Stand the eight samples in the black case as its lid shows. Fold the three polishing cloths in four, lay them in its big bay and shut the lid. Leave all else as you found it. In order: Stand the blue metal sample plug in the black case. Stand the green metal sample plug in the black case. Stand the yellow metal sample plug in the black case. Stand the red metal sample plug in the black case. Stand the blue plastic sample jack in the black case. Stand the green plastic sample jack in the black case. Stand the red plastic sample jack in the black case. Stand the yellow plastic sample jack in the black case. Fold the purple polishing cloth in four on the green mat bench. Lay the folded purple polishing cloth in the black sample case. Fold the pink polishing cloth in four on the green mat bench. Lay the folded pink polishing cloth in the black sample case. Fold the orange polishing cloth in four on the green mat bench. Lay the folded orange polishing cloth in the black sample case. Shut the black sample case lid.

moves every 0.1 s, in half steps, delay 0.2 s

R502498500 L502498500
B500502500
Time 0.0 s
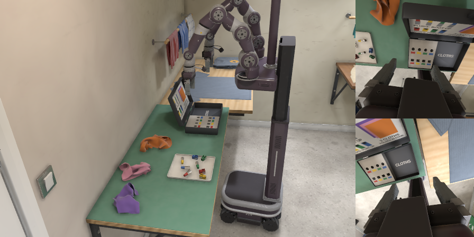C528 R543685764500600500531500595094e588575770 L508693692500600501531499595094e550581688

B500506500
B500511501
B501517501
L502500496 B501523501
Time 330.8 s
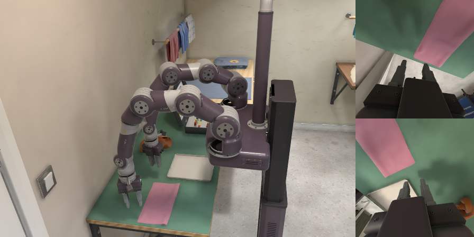C528 R461741574506600501414504551030e486619579 L440743504509599492599492512044e463622506

R549496541500536504500 L520504496502466502504
R551498538500536502500 L520504498502466502500
R553500538500536502500 L520504498502464504500
R553500536502536500500 L522504499502464504500
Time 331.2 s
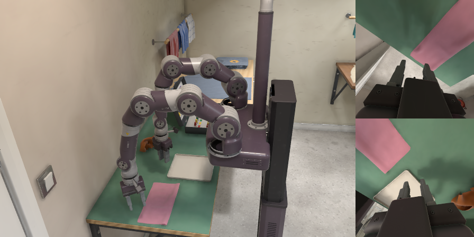C528 R471740582502600500430501571030e487615585 L443744503508600496593494537048e463622503

R553500536502536500500 L524504499502464504504
R551500536500536500500 L524506501500464504500
R552500534502536500503 L526508501500464504500
R552502534502534500500 L522510501500466504500
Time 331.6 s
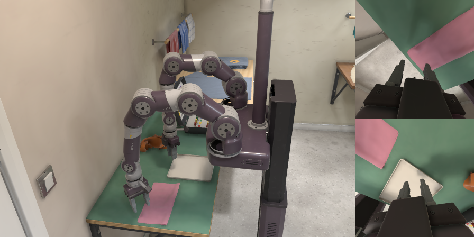C528 R481741590501600500451500587030e490614592 L447745502506600499580495560052e464621502

R550502532502534500500 L522514499502466502500
R550504530502536500500 L520516500502464502500
R552506528502536500505 L520518502500464504503
R552506528500536500500 L520522502500466504500
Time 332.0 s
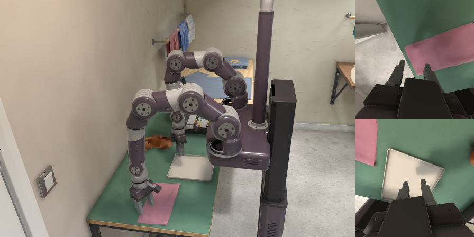C528 R491741597501600500475500597033e493615598 L451748502505600501562496578052e464623501

R552506528500536500503 L518526502500466504500
R550506528502536500500 L518528502502464504500
R547508527502534500500 L518526502502466502500
R541506521500528500500 L514522500500472502500
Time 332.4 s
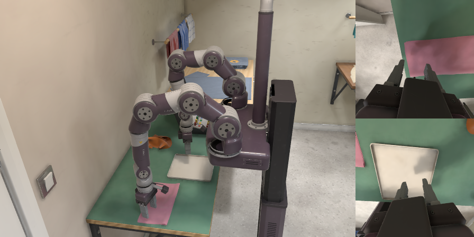C528 R501743603501600500501500600041e495617606 L455753503502600502540497592055e467628501

R530504515500522500500 L510516499500480502500
R517502508e651498464 L506508499500488502500
R506500503502504500500e671498444 L504500500
Re635498450
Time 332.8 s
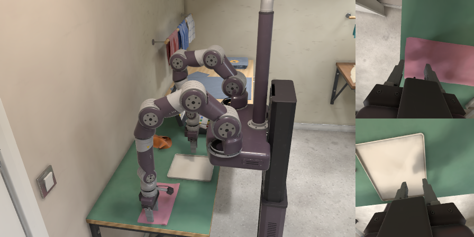C528 R509744608501600500520500598041e501619610 L457758503500600503522497597055e470632500

R505490495e561498475
Re523504489
Re521504489
Re523502489
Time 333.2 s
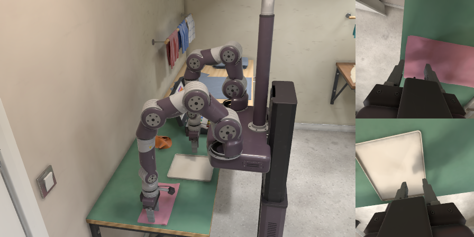C528 R509744607501600500520500598041e515618606 L458758502499600503521497598055e470632500

Re525502489
Re525502489
Re525502489
Re523504489 L502498498
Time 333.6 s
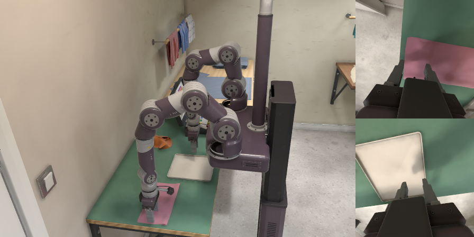C528 R509744608501600500520500598041e515618606 L457758503500600503521497598055e470632500

Re523504489
Re525502489
Re525502489
Re525502489
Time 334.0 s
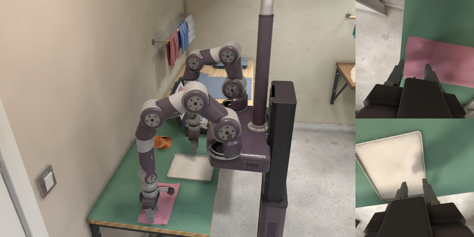C528 R509744608501600500520500598041e515618606 L457758502500600503521497598055e470632500

Re525502489
Re525502489
Re525504489
hold
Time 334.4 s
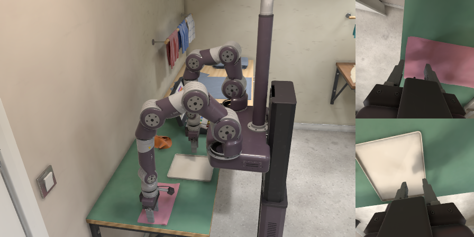C528 R509744608501600500520500598041e515618606 L457758502500600503521497598055e470632500

hold
L502506498500500500497
L502514496500500500495
L501520494
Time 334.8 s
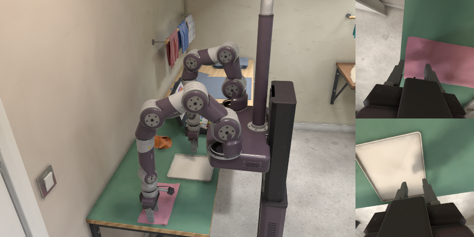C528 R509744608501600501521499598041e513618606 L457758502500600503521497598052e470633500

L501522494
L502518496
L502512500
hold
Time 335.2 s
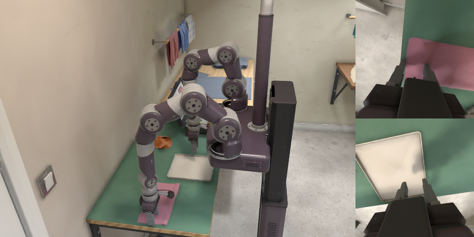C528 R509744608501600501521499598041e513618606 L457763501500600503521497598049e470637499

hold
hold
L502504504502500500490
L503504508502500500490
L505504509502500500490
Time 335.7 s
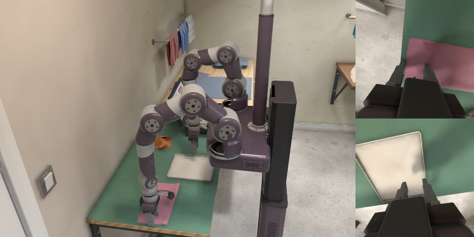C528 R509744608501600501521499598041e513618606 L457763501500600502522498598050e469637499

L503504510502500500490
L501504510
L501504510502500500492
L503504510504500500490
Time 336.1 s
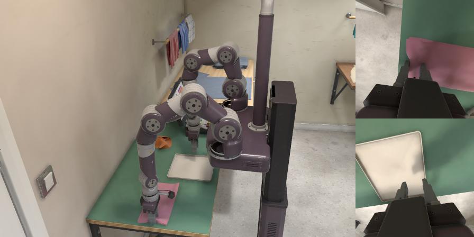C528 R509744608501600501521499598041e513618606 L458763503500600503521497598030e470637500

L503504508
L503504506502500500504
L502504504500500500500
hold
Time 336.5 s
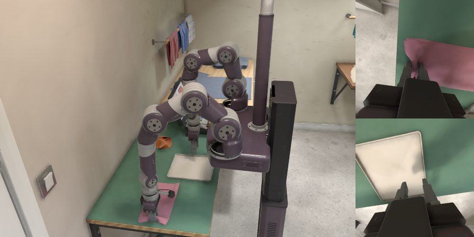C528 R509744608501600501521499598041e513618606 L458763504500600505521495598022e471638501

hold
hold
hold
L503504506502500500490
L503504508502500500490
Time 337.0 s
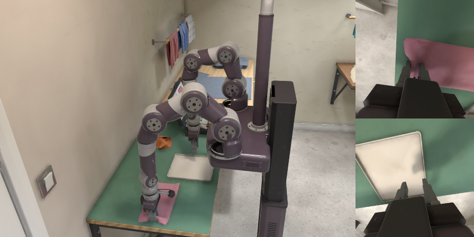C528 R509744608501600501521499598041e513618606 L458763504500600504521496598024e471638501

L503504508500500500494
L503504510500500500493
L503504510500500500493
L503504510502500500495
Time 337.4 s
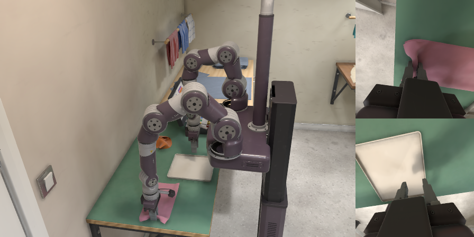C528 R509744608501600501521499598041e513618606 L458763505500600505521496598010e471637502

L503504508502500500495
hold
hold
hold
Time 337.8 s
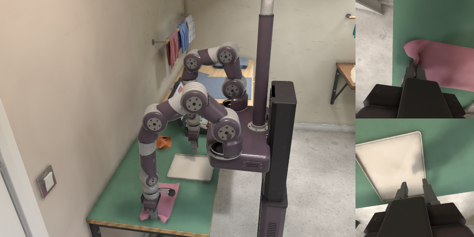C528 R509744608501600501521499598041e513618606 L458763506500600505521495598009e472638502

hold
L503492506498500500500
L505478509496500500500
L503462512494500503500
L506454515492500503500
L507452521488500503500
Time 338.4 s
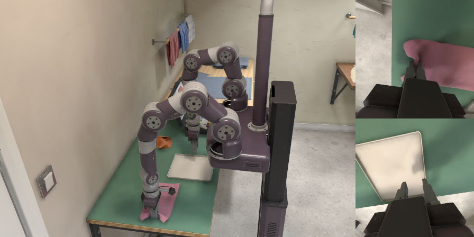C528 R509744608501600501521499598041e513618606 L459760507500600503521497598008e471633505

L509452527488500501500
L510456535486500502500
L511460539486500502500
L515466545486500502500
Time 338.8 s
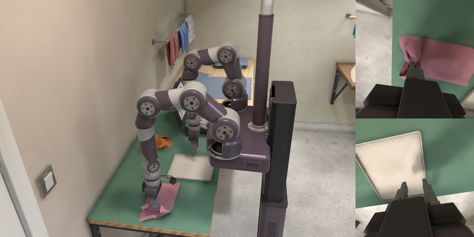C528 R509744608501600501521499598041e513618606 L460750512498600495521505598002e466623516

L516472548486500504500
L516482550486500504500
L516490552488500503500
L517498554488500503500
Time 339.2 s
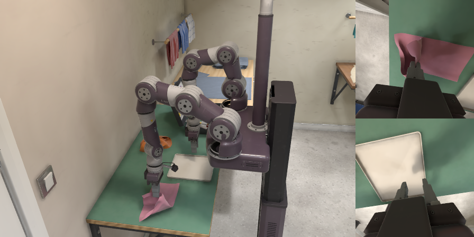C528 R509744608501600501521499598041e513618606 L462743522495599485521516597002e468617531

L515504555488500501500
L514512553486500502500
L514518551488500503500
L514522549488500503500
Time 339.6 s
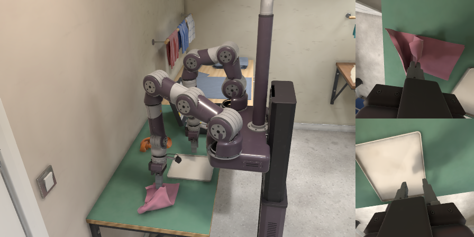C528 R509744608501600501521499598041e513618606 L465743533494597476520525595002e475620545

L514526547488500503500
L513530545488500503500
L511534541490500503500
L508534537492500503500
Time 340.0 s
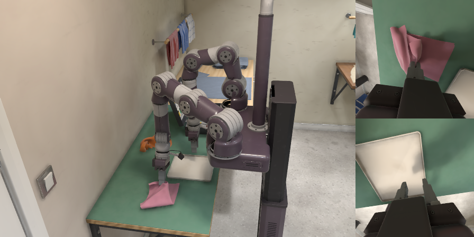C528 R509744608501600501521499598041e513618606 L468749544492594466520535592002e481628556

L508534531492500503500
L509528525494500503500
L508520515
L503510508500500500500
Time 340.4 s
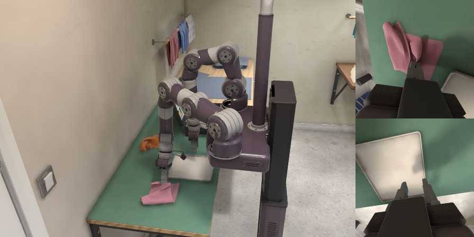C528 R509744608501600501521499598041e513618606 L469756552491591460519541589002e486638562

L502504500500500500500
hold
L502498498
hold
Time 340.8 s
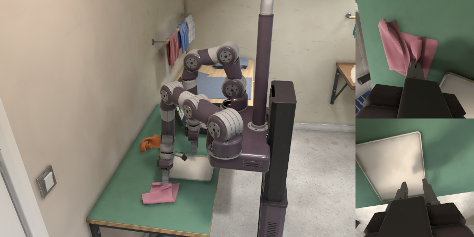C528 R509744608501600501521499598041e513618606 L470758553490591459519542589002e486640563

hold
L500498498
L498500496
hold
hold
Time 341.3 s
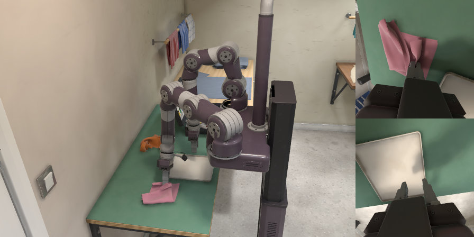C528 R509744608501600501521499598041e513618606 L470758553490591459519542589002e486639563

hold
L502498502504500500507
L503496508508500499521
L505496509512500497500
L507498511516500496514
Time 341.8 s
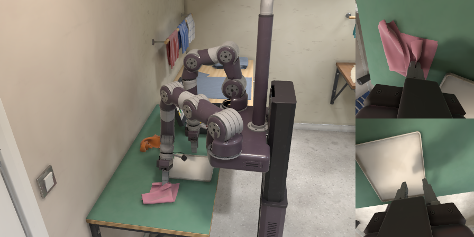C528 R509744608501600501521499598041e513618606 L470758554491592462519540590023e486639562

L508498513518500496500
L506496513518500496507
L505496509514500496500
L505498507510500499500
